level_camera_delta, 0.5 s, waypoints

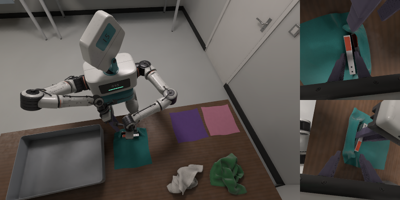R -167 1002 371, 38 88 -28, 21 -37 -90, 58. L -71 1056 326, 0 100 0, -5 0 100, 28. Base. Camera 1888, 5 86 51, 100 -6 0

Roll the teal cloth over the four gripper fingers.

R500500500500500500501 L500500500500502500505 B500500500
